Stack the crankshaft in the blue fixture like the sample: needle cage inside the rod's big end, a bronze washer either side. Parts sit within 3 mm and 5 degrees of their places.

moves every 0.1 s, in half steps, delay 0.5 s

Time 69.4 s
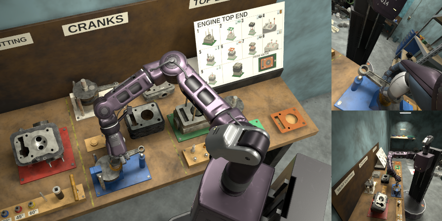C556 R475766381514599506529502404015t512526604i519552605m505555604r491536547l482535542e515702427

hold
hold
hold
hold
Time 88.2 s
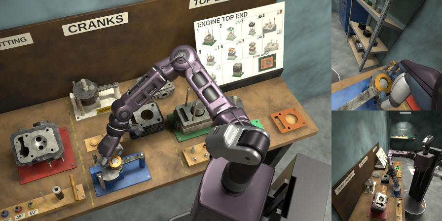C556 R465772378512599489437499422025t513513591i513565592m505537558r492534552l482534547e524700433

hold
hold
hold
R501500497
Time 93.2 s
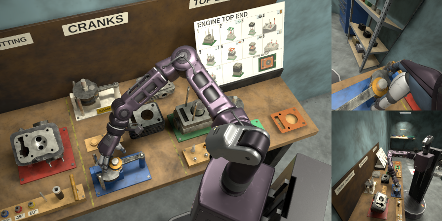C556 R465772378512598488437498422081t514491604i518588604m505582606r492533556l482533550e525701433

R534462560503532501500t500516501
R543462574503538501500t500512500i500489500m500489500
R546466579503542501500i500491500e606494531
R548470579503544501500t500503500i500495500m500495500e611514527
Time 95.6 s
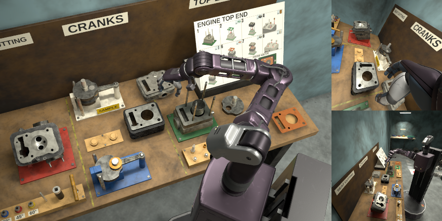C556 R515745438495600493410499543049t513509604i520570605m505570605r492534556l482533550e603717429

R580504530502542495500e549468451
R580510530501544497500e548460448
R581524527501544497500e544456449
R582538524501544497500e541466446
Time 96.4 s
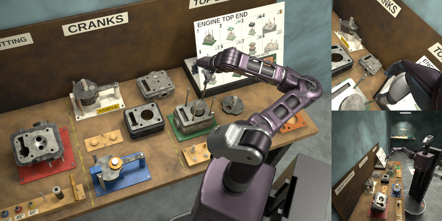C556 R546743453495600498451499587049t513509604i520570605m505570605r492534556l482533550e624708410

R591586511501544496500e517532463
R590584509501542496500e514538466
R577580507499538496500e509528478
R560570503499528498500e503506490
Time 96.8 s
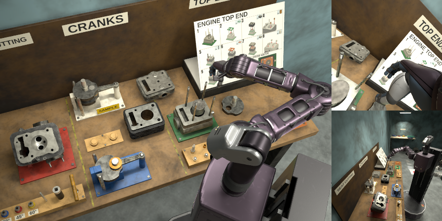C556 R561752457497600499474500597049t513509604i520570605m505570605r492534556l482533550e629707403

R534556501499516498500e498498505
R513540500e496490512
R500522500e494490515
R496510499e496488512
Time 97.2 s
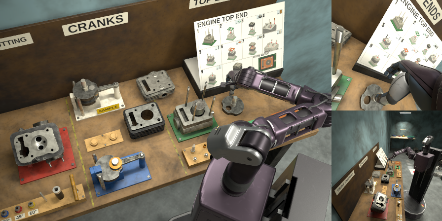C556 R578768460499600500502500600049t513509604i520570605m505570605r492534556l482533550e632712396

Re498490507
hold
hold
hold
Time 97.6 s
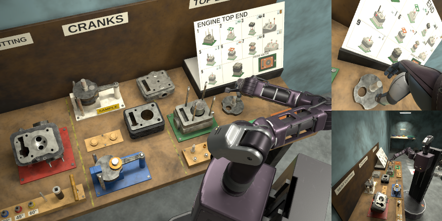C556 R587779460500600500515500599049t513509604i520570605m505570605r492534556l482533550e632712395

hold
hold
hold
R496498499
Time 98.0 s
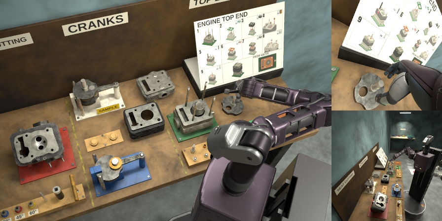C556 R587781460500600500515500599049t513509604i520570605m505570605r492534556l482533550e632710397

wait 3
R495504498502502499500
R493510498
R493528498
R497544499
R499558498
R497556499
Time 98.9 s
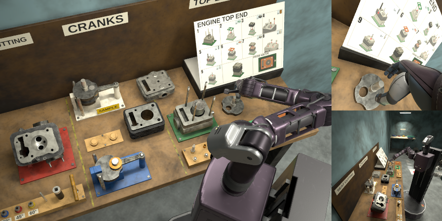C556 R586780460500600500515500599049t513509604i520570605m505570605r492534556l482533550e632710397

R497542499
R497522499
R497508499
R497504499
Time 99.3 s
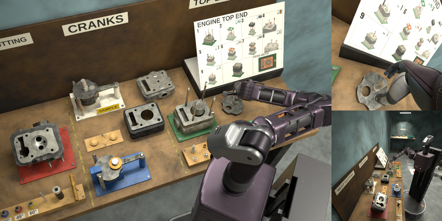C556 R586787460500600500516500599049t513509604i520570605m505570605r492534556l482533550e631715398

hold
hold
hold
hold
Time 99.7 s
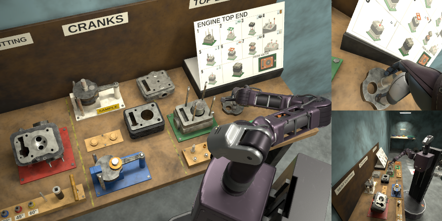C556 R586794460500600500516500599049t513509604i520570605m505570605r492534556l482533550e630718399

hold
R499498498
hold
hold
R499500498
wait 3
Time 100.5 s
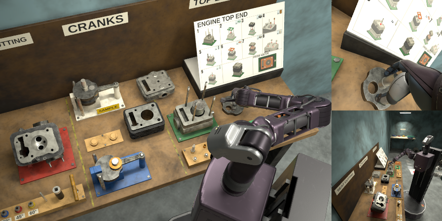C556 R586794460500600500516500599049t513509604i520570605m505570605r492534556l482533550e630718400

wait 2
Rt502513500i498487500m498488500
Rt503526500i500491502m497489502
Rt504535492i499481496m499482494
Rt506540480i500482495m500483493
R498498501t506538474i499482495m501483492
Rt505537473i499482494m501484491
Rt503536472i498482495
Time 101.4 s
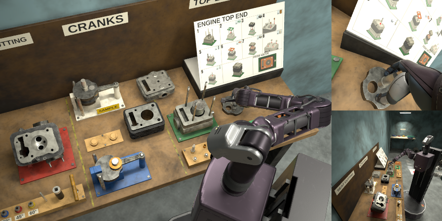C556 R586794460500600500516500599036t514515605i519564606m504564606r492534556l482533550e630718399

Rt502536472
Rt500533474i496477494m502488494
R497496499t500529478i495473493m502498500
hold
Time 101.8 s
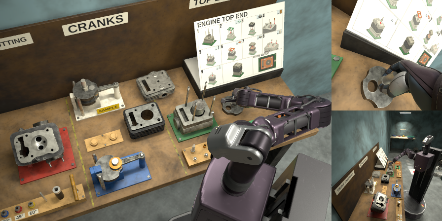C556 R586795460500600500516500599015t517531603i521561606m503556604r492534556l482533550e630718399

hold
Rt502522484i496478496m500503502
Rt500508496i498493500m500501501
Rt500499500i499501500m500501500
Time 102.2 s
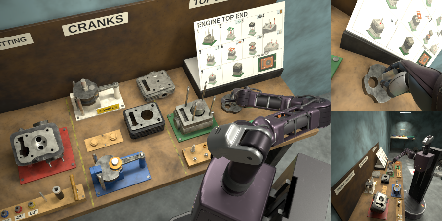C556 R586794460500600501516499599004t517539599i523568606m504542596r492534556l482533550e630718399

Rt500497500i499503499m500503500
Rt500495500i500505499m500505500
Rt498475504i498512499m500522507
Rt497473504i497508499m501529508
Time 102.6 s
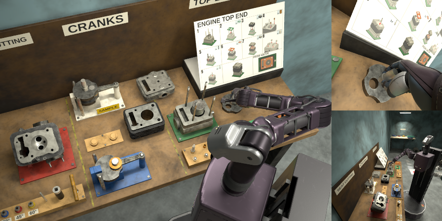C556 R586794460500600501516499599004t516539599i524568606m504542596r492534556l482533550e630718399

Rt497479503i497500499m502533507
Ri498492500m502528503
Ri499491500m501504501
Rm500492501
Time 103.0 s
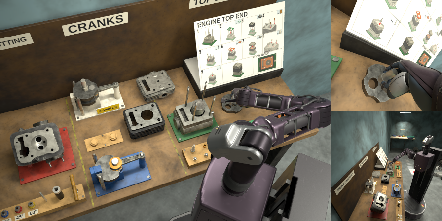C556 R586794460500600500516500599013t516534600i524573606m504546596r492534556l482533550e630718399

Rm499489501
hold
hold
Ri499497500m500499500
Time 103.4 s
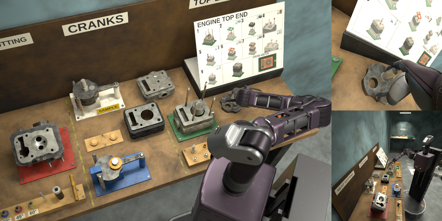C556 R586794460500600500516500599055t513510604i521576605m506579604r492534556l482533550e630718399

hold
hold
R497486499i499496501
R497472499
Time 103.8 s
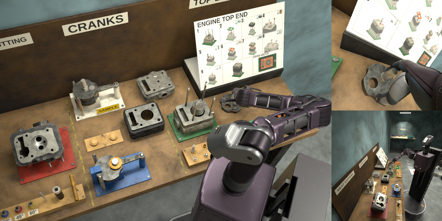C556 R586794460500600500516500599050t513509604i520572605m505571605r492534556l482533550e630718399

R497464499i500496500
R497462497
R497462499
R497462499i500499500
R497462499
R497464499
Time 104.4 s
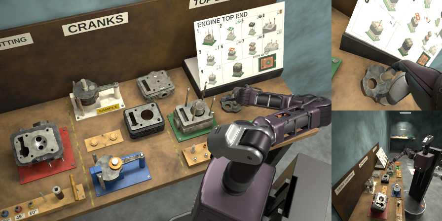C556 R586792460500600500516500599049t513509604i519571606m505570605r492534556l482533550e630717399

R497476499i500501500
hold
hold
hold
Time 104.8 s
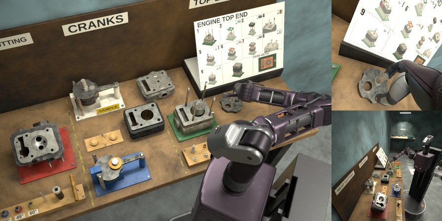C556 R586784460500600500516500599048t513509604i520569606m505570605r492534556l482533550e631711398

R494486508
R493476515
R491482518
R492500513
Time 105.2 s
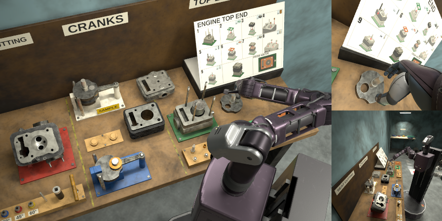C556 R586780460500600500516500599048t513509604i520570606m505570605r492534556l482533550e632709397

R494514508
R497518503
hold
R497506499
R497502499
